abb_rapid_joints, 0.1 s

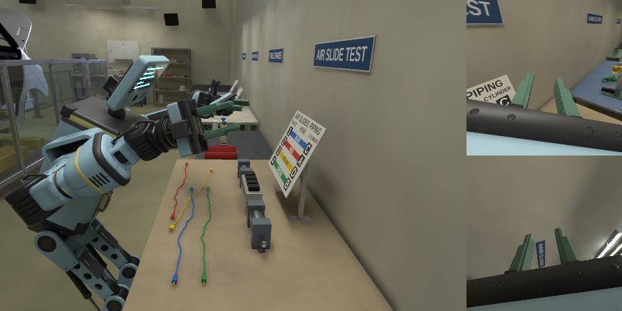R joints 44 91 13 92 22 -24 -36, 539 -677 523, 88 -35 33, -27 21 94, 35. L joints 132 15 -80 89 32 -31 49, 614 -129 465, 67 -74 6, -68 -65 -33, 35. Torso joints 401. Base. Camera 507 -1296 634, 6 95 -30, 100 -6 3
T_ROB_R: MoveAbsJ [44.0,90.5,13.1,91.6,22.1,-23.7,-35.8], vmax, fine, tool0;
T_ROB_R: g_MoveTo 35.0;
T_ROB_L: MoveAbsJ [132.3,14.7,-80.0,89.2,31.6,-31.2,49.2], vmax, fine, tool0;
T_ROB_L: g_MoveTo 34.8;
Set_torso [400.8];
Set_base [0.0,0.0,0.0];

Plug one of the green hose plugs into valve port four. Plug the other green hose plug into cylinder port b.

T_ROB_R: MoveAbsJ [39.0,91.5,13.0,92.2,2.7,-13.5,-26.0], vmax, fine, tool0;
T_ROB_L: MoveAbsJ [132.3,14.7,-80.0,89.2,31.5,-31.2,49.2], vmax, fine, tool0;
